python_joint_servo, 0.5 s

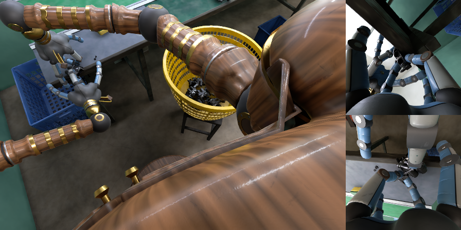R joints 7 74 -78 73 56 -99 15, 796 51 776, 20 -16 -97, 70 72 3, 6, tips 0 -13 178, 116 0 177, 1 13 178, -116 0 177. L joints 37 66 -126 113 -38 -91 110, 733 73 764, 100 0 0, 0 0 -100, 18, tips 0 20 177, 116 0 177, 0 -18 178, -116 0 177. Torso joints 159. Camera 87 -32 1380, 34 -23 -91, -56 -83 0
right.servo_j([0.127, 1.287, -1.357, 1.277, 0.978, -1.727, 0.269])
right.gripper.move(0.006)
right.move_thumb(0.000, -0.013, 0.178)
right.move_index(0.116, 0.000, 0.177)
right.move_middle(0.001, 0.013, 0.178)
right.move_ring(-0.116, 0.000, 0.177)
left.servo_j([0.641, 1.153, -2.204, 1.964, -0.670, -1.583, 1.921])
left.gripper.move(0.018)
left.move_thumb(0.000, 0.020, 0.177)
left.move_index(0.116, 0.000, 0.177)
left.move_middle(0.000, -0.018, 0.178)
left.move_ring(-0.116, 0.000, 0.177)
torso.move(0.159)

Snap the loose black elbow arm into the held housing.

right.servo_j([0.127, 1.272, -1.363, 1.268, 0.966, -1.712, 0.265])
right.gripper.move(0.000)
right.move_thumb(0.000, 0.011, 0.162)
right.move_middle(0.000, -0.019, 0.154)
left.servo_j([0.642, 1.153, -2.204, 1.963, -0.668, -1.581, 1.921])
left.gripper.move(0.004)
left.move_thumb(0.000, -0.002, 0.164)
left.move_middle(0.000, 0.016, 0.154)
left.move_ring(-0.115, 0.000, 0.177)
